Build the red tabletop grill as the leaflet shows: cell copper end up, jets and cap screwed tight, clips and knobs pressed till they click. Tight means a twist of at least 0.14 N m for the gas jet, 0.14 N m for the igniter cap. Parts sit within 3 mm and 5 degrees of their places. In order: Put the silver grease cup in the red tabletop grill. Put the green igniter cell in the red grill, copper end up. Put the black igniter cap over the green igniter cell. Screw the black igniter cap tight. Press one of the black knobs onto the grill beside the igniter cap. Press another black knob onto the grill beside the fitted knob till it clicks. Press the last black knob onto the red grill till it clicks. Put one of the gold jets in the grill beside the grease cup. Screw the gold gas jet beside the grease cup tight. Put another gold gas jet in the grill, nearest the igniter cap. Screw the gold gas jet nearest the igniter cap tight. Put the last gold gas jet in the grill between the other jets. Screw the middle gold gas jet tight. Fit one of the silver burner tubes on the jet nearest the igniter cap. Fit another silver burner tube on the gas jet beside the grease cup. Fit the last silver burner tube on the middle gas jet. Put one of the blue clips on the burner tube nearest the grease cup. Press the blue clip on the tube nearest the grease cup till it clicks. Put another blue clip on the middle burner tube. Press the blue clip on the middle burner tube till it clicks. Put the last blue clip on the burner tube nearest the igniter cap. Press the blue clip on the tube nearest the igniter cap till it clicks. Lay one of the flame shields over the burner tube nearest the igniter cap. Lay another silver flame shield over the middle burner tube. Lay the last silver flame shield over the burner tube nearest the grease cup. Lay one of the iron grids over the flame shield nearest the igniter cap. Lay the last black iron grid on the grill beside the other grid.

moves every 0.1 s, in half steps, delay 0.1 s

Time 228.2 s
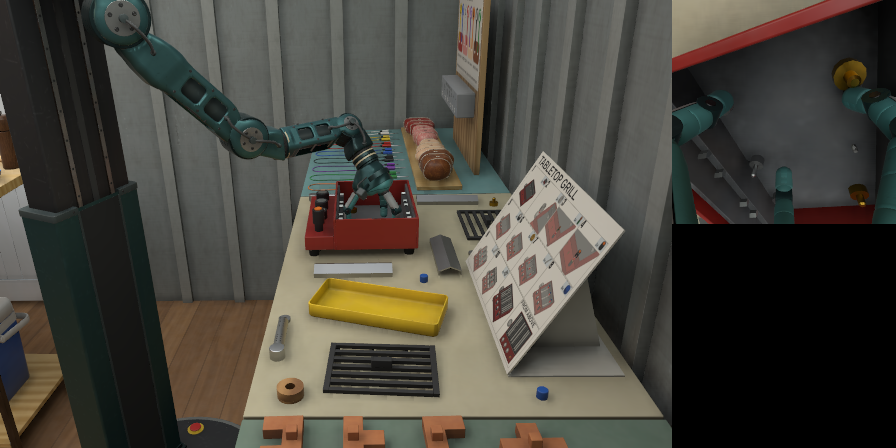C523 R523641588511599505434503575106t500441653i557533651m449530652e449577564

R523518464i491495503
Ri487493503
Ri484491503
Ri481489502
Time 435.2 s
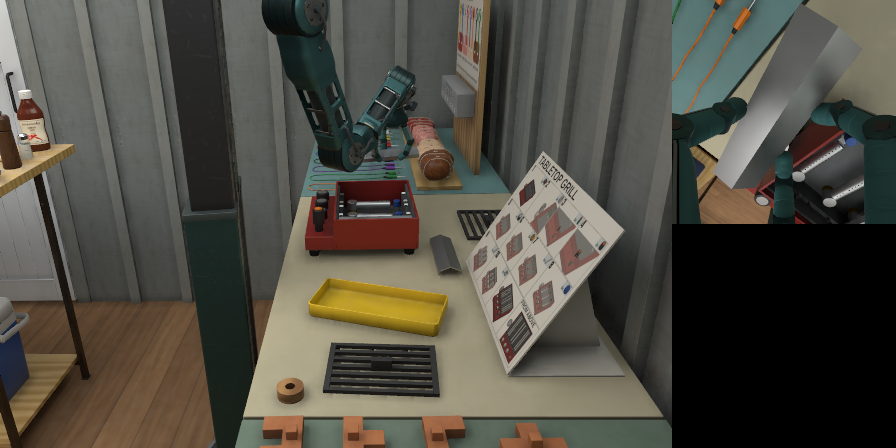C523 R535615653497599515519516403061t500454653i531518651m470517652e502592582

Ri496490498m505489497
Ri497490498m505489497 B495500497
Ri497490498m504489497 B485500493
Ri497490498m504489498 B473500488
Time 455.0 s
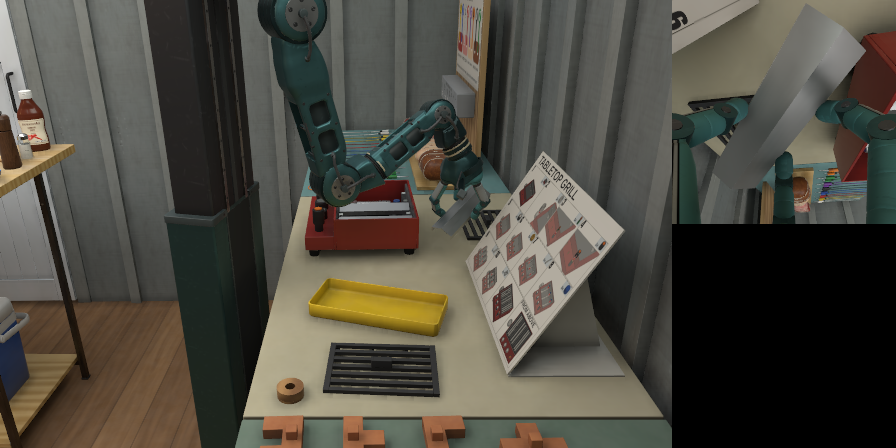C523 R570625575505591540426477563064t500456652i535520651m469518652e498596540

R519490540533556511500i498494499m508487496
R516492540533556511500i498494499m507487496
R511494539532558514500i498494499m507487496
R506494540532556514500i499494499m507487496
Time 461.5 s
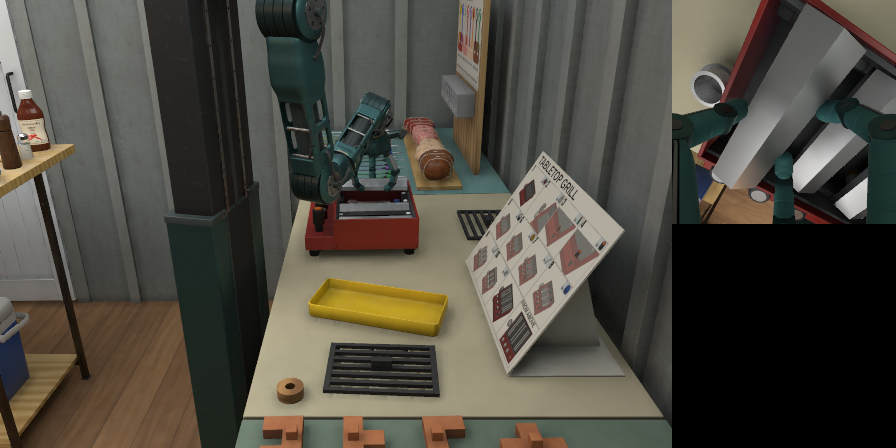C523 R522626620500599514499514401064t500456652i535520651m469518652e488597544

R500518500i501491499m508488496
R502522499i501491499m508488496
R500524500i501491499m508488496
R500522500i501491499m508488496
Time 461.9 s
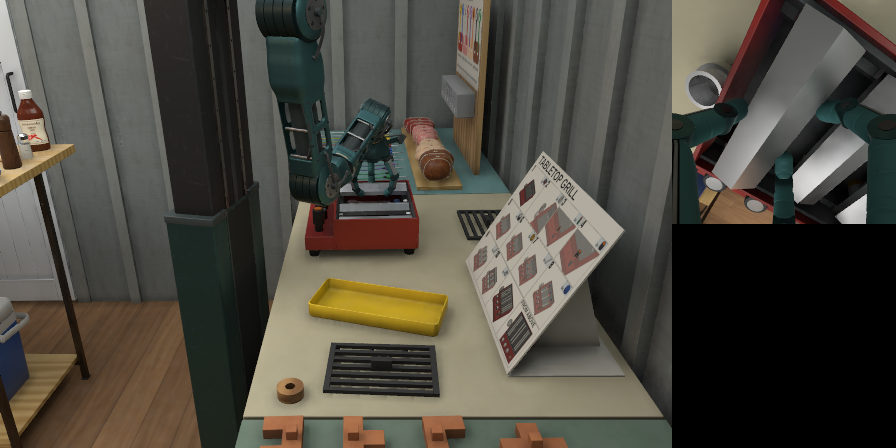C523 R522630620501599515501515401064t500456652i535520652m469518652e487597542

R499518498i501491499m508488496
R499514498t499516496i501491499m508488496
R500508497i501491500m508488497
R501502494t499516497i501491500m508488497
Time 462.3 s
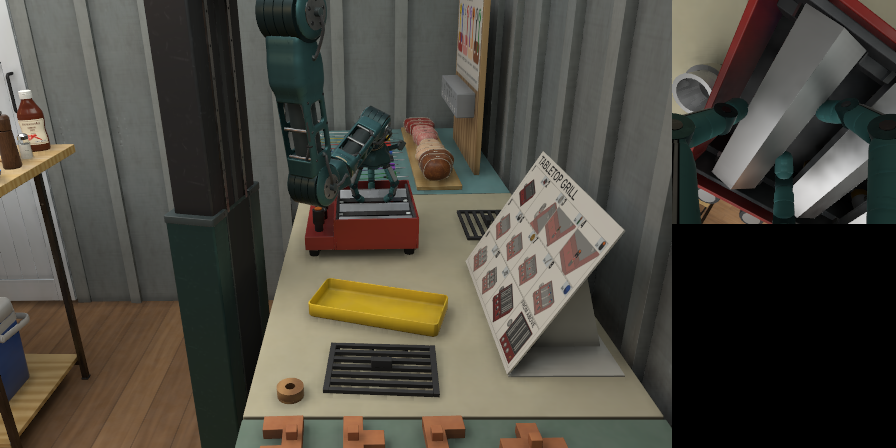C523 R522634620501599515501515401064t500456652i535520651m470518652e486598541

R501500494t499516497i501491500m508488497
R499500496i501491499m508488496
R499500498496500501500i501491499m508488496
R500502500488500501500t499517496i501491499m507488496
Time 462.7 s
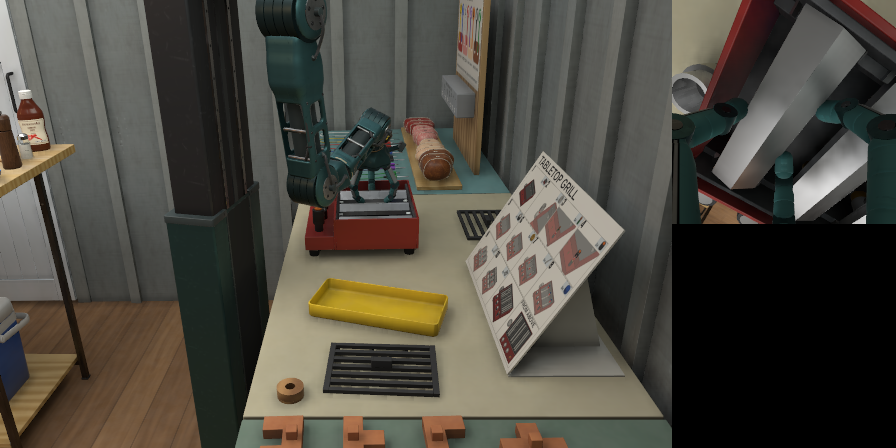C523 R522634620501599515501515401064t500455653i535520652m470517652e486598541

R498502501487500499500t499517496i501491499m507488496
Ri501492500m507488497
R499500498i501492500m507488497
Rt499517496i501491499m507488497
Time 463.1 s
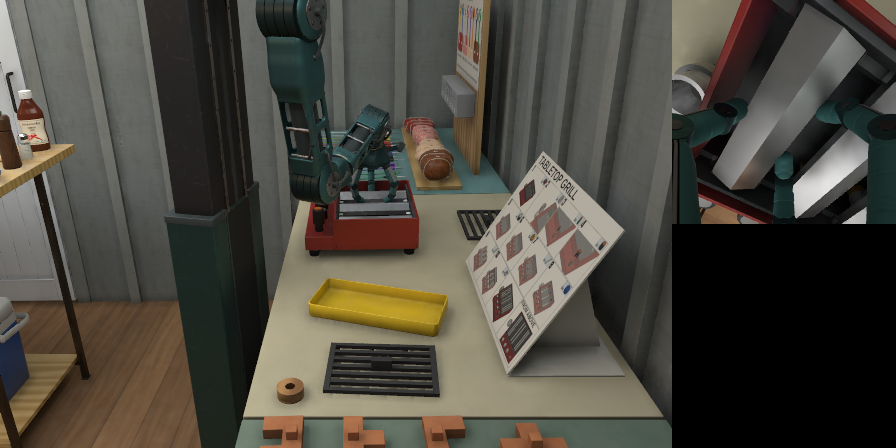C523 R522635620501600509501509400064t500455652i535520652m470517651e488597544

Rt499517496i501491499m507488497
R500502497498500501500t500508499i500496500m504494499
Rt500501500i500500501m501500500
Rt500499500i501501500m499500500
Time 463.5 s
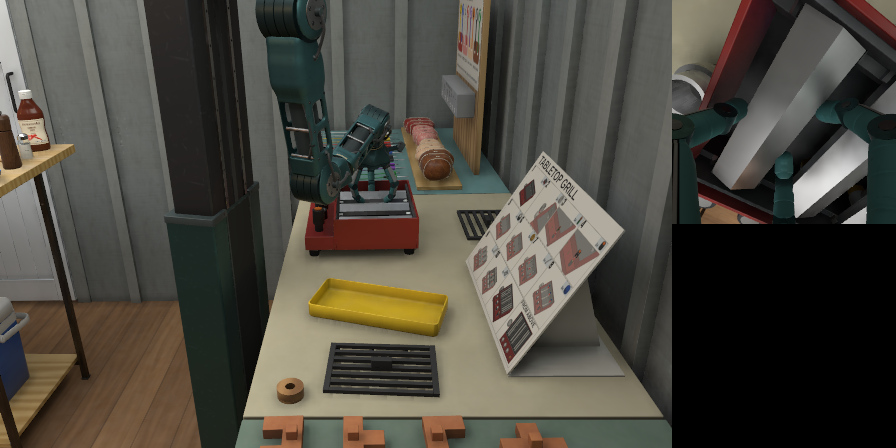C523 R522635620501600508501508400064t500455653i535520651m470518652e488597544

Rt500499500i502501500m498501500
R500500500t500499500i503502500m498501500
Rt500499500i503502500m497502500
Rt500498500i503502500m497502500
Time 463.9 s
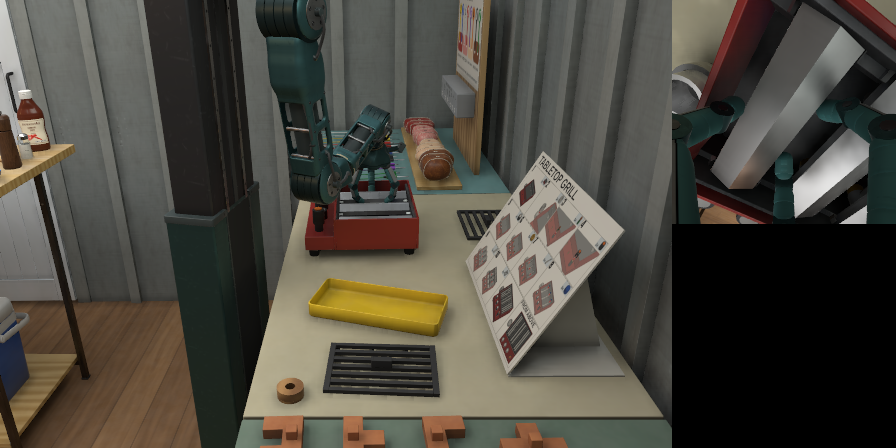C523 R522635620500600508501508400069t500452653i537521652m468518652e488597544

hold
hold
Rm498501500
R500498503
R499494506
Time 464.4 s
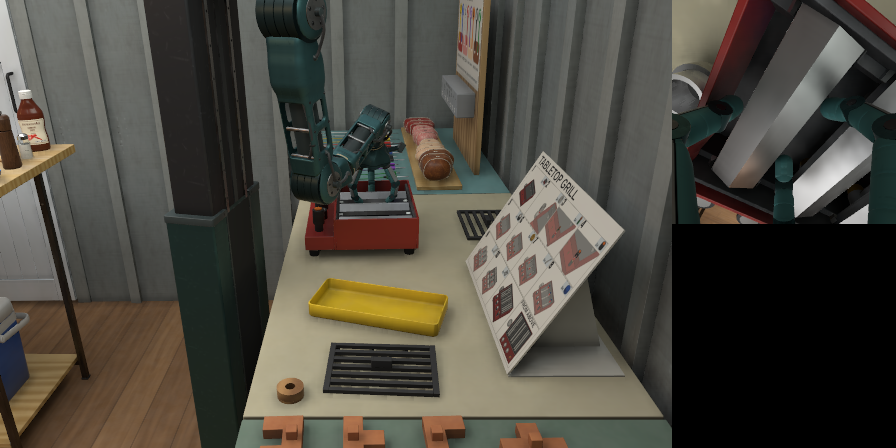C523 R522635620500600508501508400074t500450653i539523652m465520652e488597544

R499484506
R500470503
R501462502t500500499m499501500
R500458500t500502500i501501501m496502501
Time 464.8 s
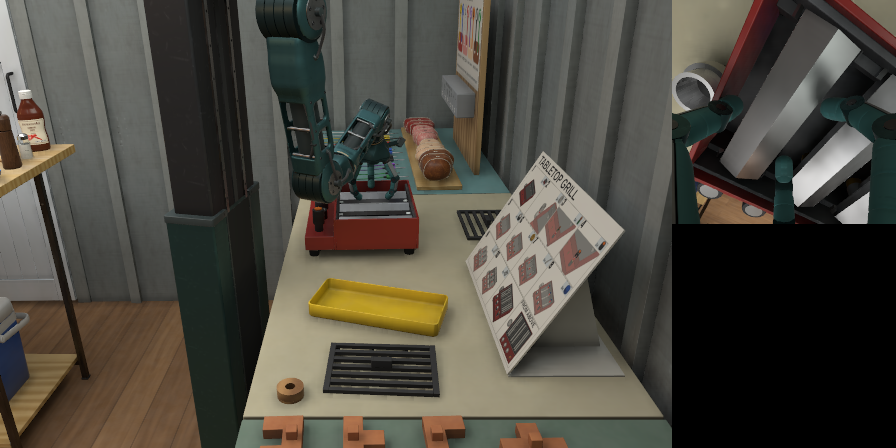C523 R522630620501600508501508400075t500450653i539523652m464521652e489597545

R502466499m496503501
Rt500502500
R500496500m498501500
hold
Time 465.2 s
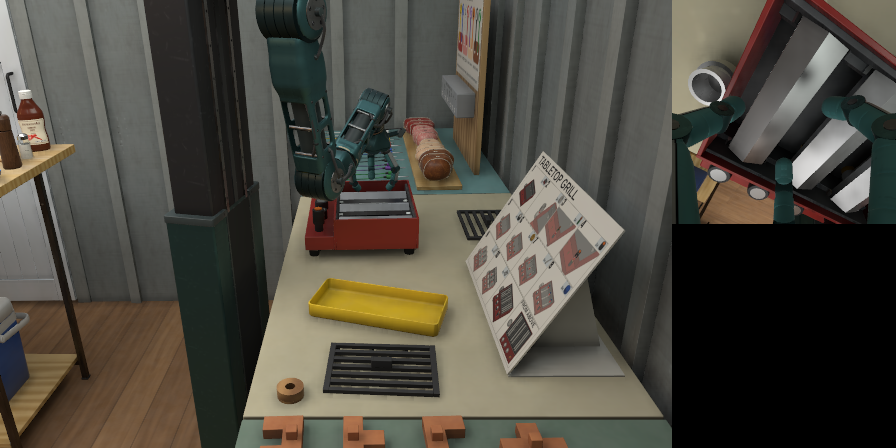C523 R522625620500600508501508400078t500453652i541524653m460523653e490596547

hold
R502486496498494494500t500505500i495497500m505497500
R507472490495486489500t500511500i490494500m510494500
R520466476489476478500t500512500i489494500m510494500
R536466454484468470500t500512500i489494500m511494500
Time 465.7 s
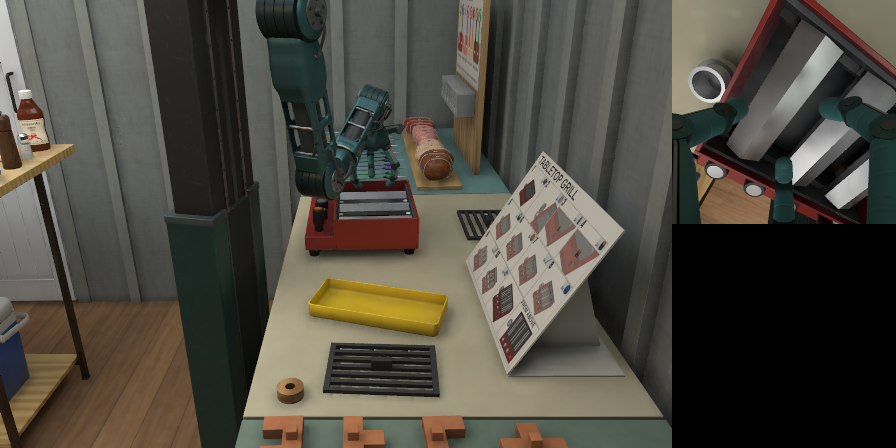C523 R522622620504600507505506400069t500457652i537521653m463521653e490596548

R554472432481462462500t500502499i497498499m503498499
R568480412478458459500t500506499i492496498m508495498
R575488402477460460500t500504500i496498500m503498500
R576492399477462460500t500503499i496498499m503498499
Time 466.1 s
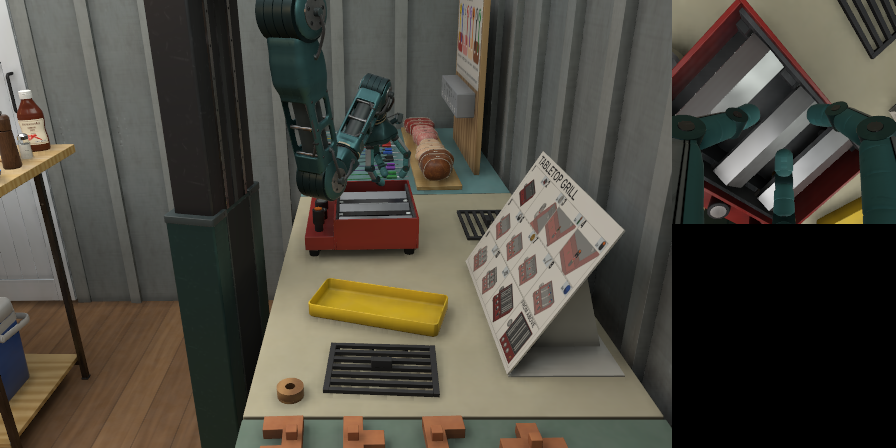C523 R536616604532595498534486407045t500468652i526515652m474515651e490597544

R572494402478462462500t500507498i491495497m508495497
R569498404477464465500t500499500i500500501m500500501
R564500408477466467500t500503500i496498499m504498499
R557502411477466467500t500498502i504503502m496502502
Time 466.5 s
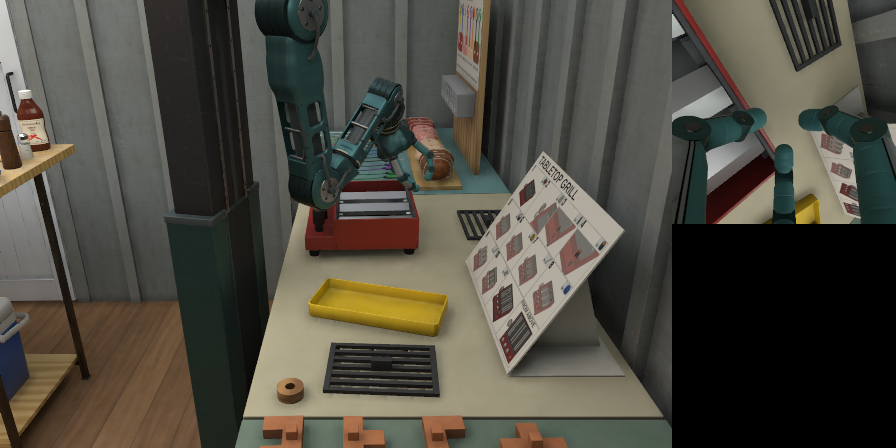C523 R550614586554584496549465420033t500473651i520512650m479512650e487598538

R551504412476466470500
R543508413475468476500
R533512415476468480500
R522516418474468481500
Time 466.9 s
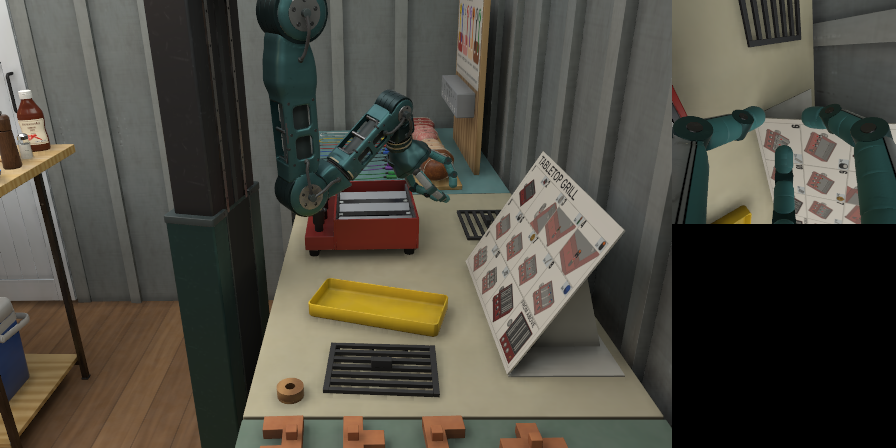C523 R561615568570571499557443441040t500471653i524514652m476514652e480598532

R511522419472468485500
R502526420471468491500
R496528422471468494500
R491526423472468495500
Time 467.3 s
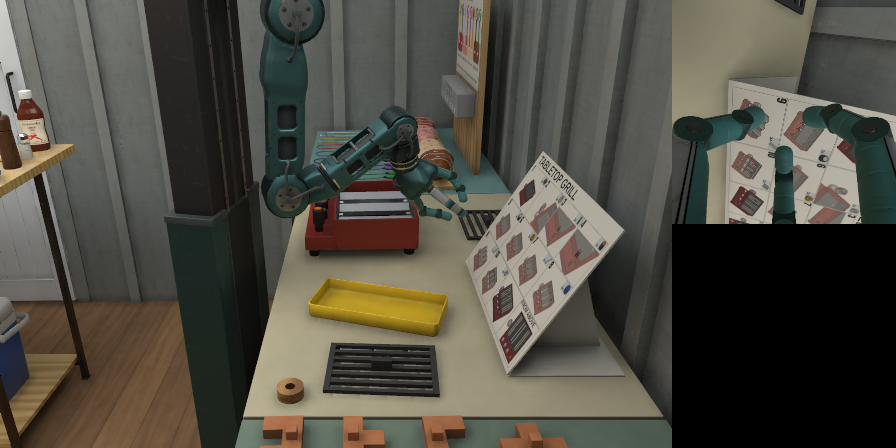C523 R564619551577564505562428467041t500471653i524514652m475514652e472598531

R487526423472470498500
R483524424472470498500
R478522425471468501500
R475518424472468503500
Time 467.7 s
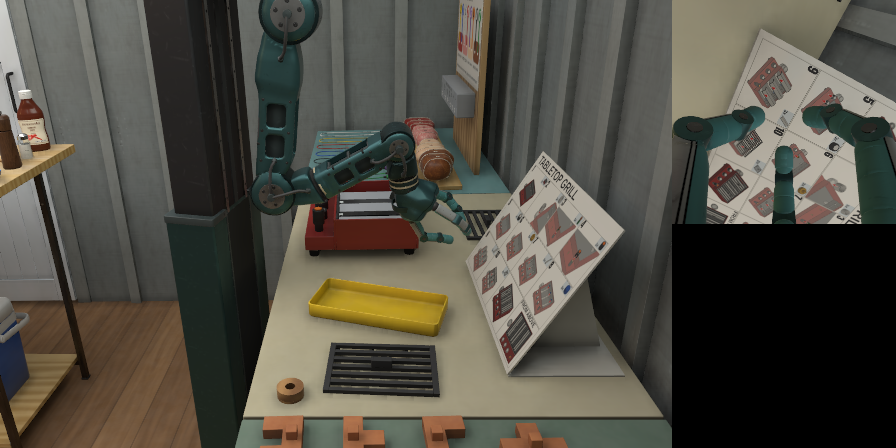C523 R560625533576564511564423500041t500471653i524514652m475514652e466597535

R471514425472468505500
R467512423471468508500
R463508423473468510500
R460508423472468513500
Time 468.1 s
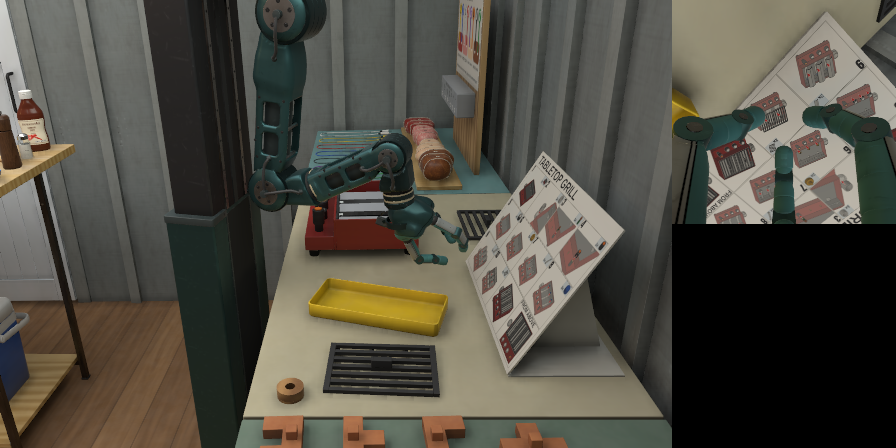C523 R554628517570569516563429530041t500471653i524514652m475514652e468597539

R456506421472466515500
R454506418473466517500
R448508414473464521500
R448508409473464524500
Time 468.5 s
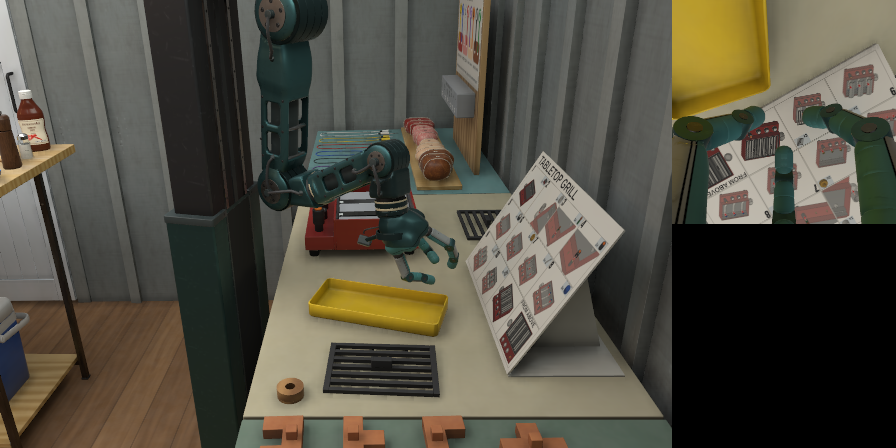C523 R545629503560578518560441554041t500471653i524514652m475514652e472597539

R444508405473462527500
R440508403474458529500
R437508398472454533500
R437506398470454534500
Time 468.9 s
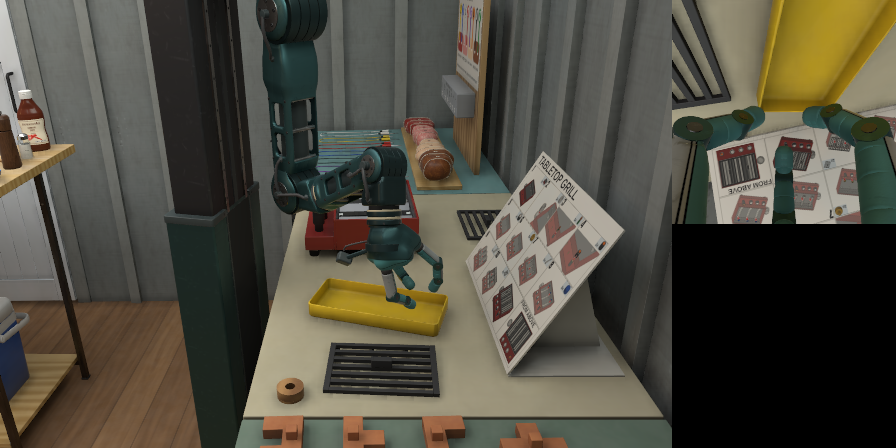C523 R532632483539590517550464579041t500471653i524514652m475514652e480598534

R444506407472454533500
R452508422473456531500
R468510444478462528500
R483512466482468523500
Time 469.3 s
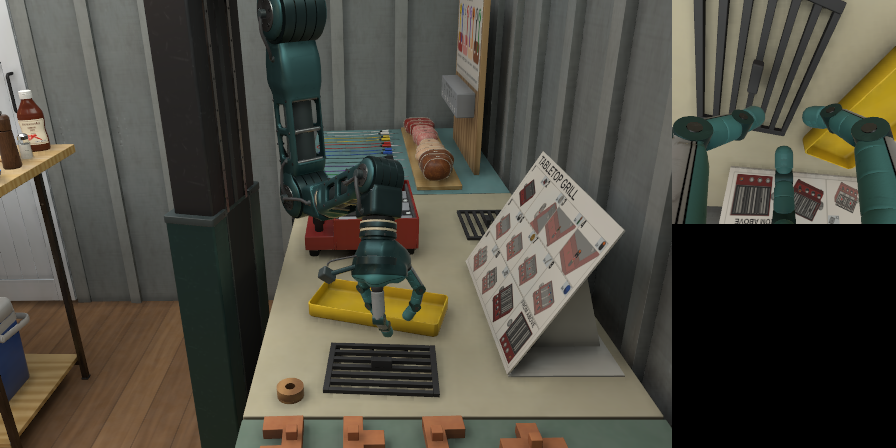C523 R519634464512599508526489596041t500471653i524514652m475514652e483598528

R493518483488478514500
R498524494493490507500
R500518500497496502500
hold
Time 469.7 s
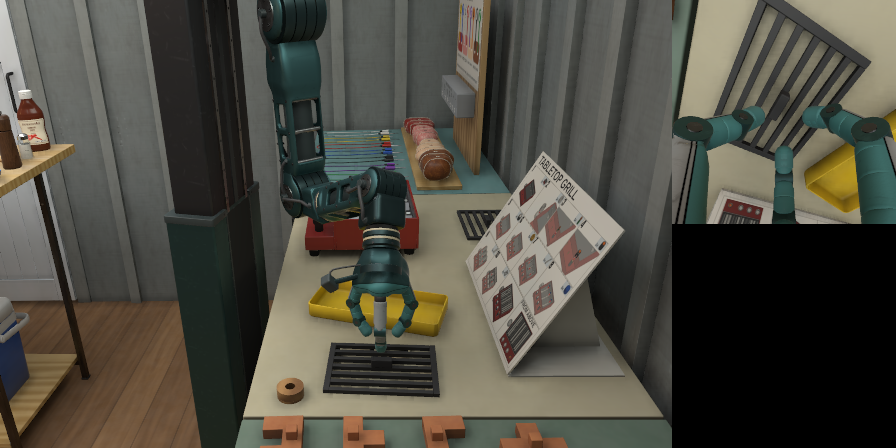C523 R516637459500600501510499599041t500471653i524514652m475514652e483598529

hold
hold
R500522500
R499542498
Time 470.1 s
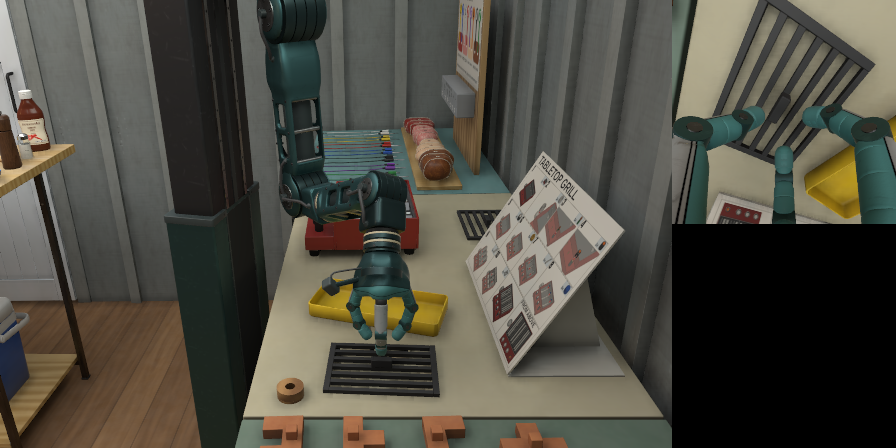C523 R516638459500600500510500600041t500471653i524514652m475514652e482598530

R498546501
R500534500
R500524500
R500516500
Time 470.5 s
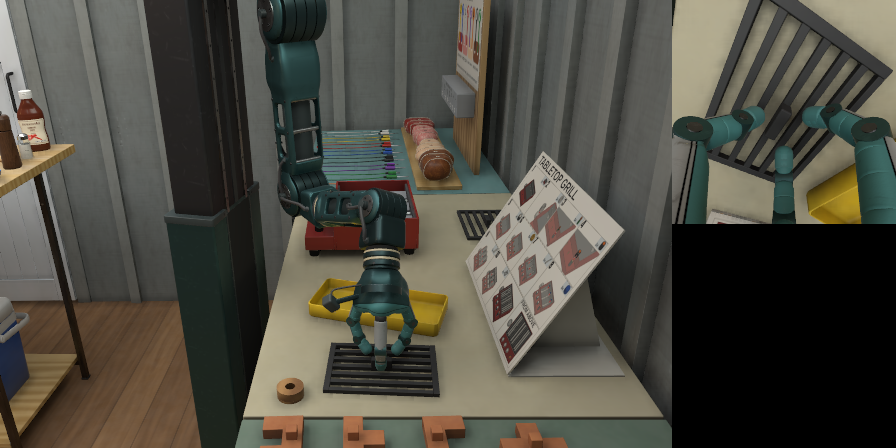C523 R516646459500600500510500600041t500471653i524514652m475514652e482598531

R502508499
hold
hold
R500502500t500505500i496498500m504498500
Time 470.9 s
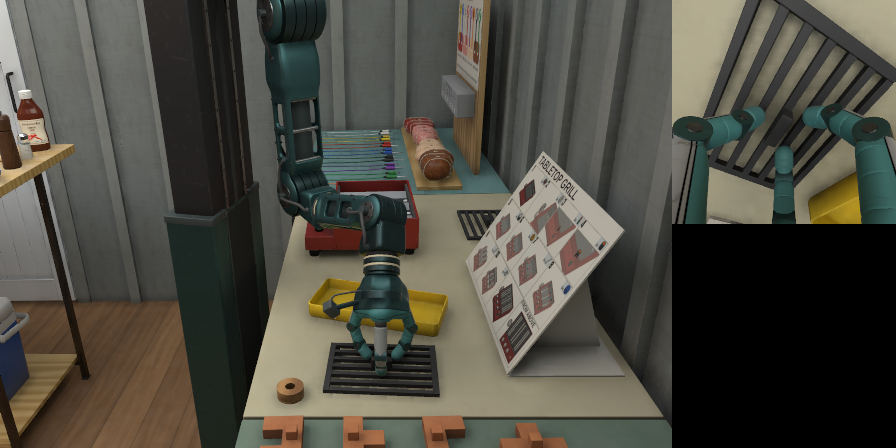C523 R516648459500600500510500600041t500471653i525514652m475514652e482598531

hold
Rt500501499
Rt500500499i496498500m504498500
Rm504498500
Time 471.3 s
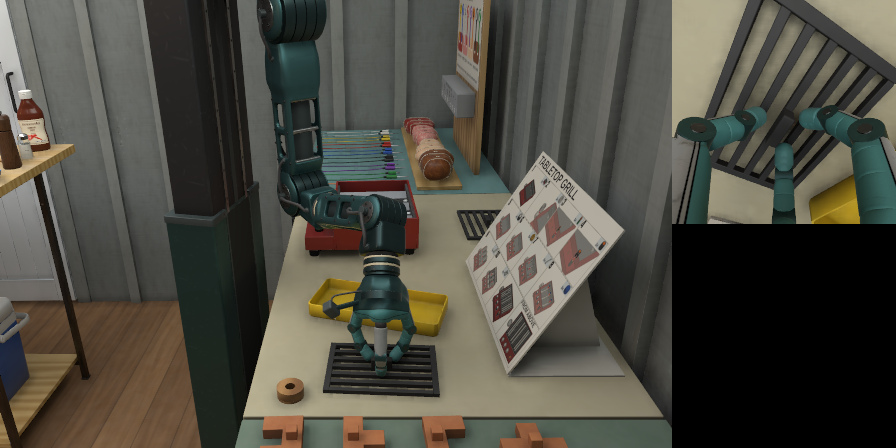C523 R516648459500600500510500600034t500472652i521512652m479512652e482598531

Ri496498500
Ri496498500m504498500
Ri496498500m504498500
Ri496498500
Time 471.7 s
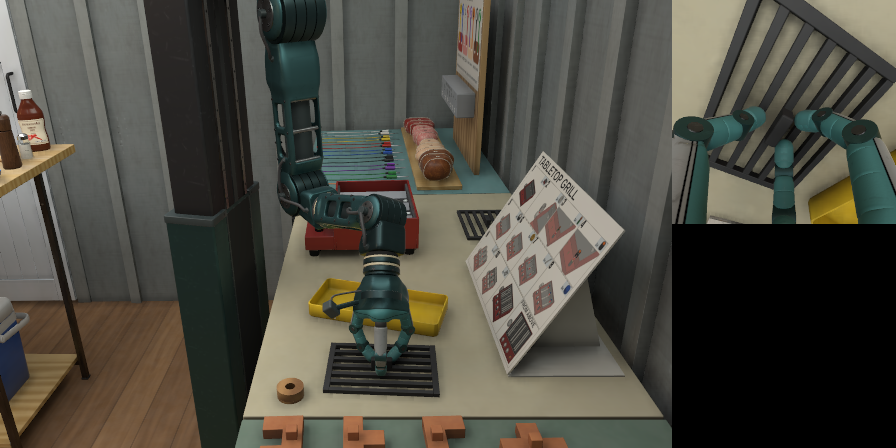C523 R516648459500600500510500600029t500472652i517510652m483510652e482598531

Ri496498500m504498500
Ri496498500m504498500
Ri496498500
Ri501500500m504498500
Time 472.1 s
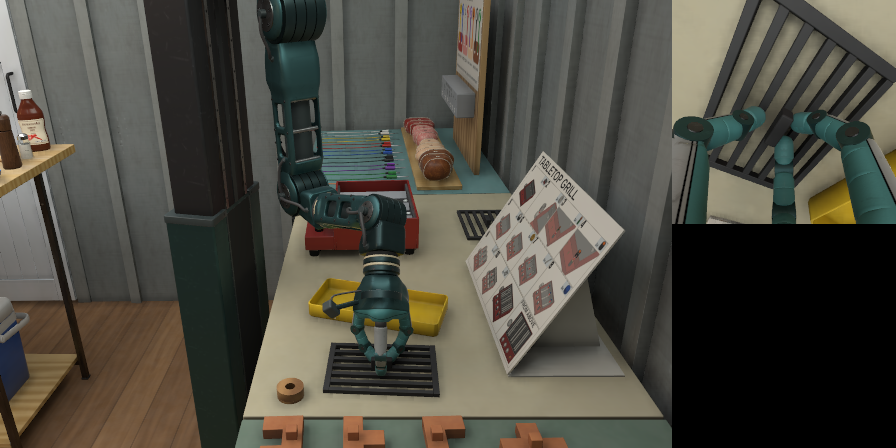C523 R516648459500600500510500600022t500472652i513508652m487508652e482598531

Rt500506498i493496496m507496496
R500490500t500507498i493496496m507496496
R500468500t500508498i491495496m508495495
R503442498499504496500t500505498i493496496m507496496
R507426503502512489500t500505499i493496497m506496497
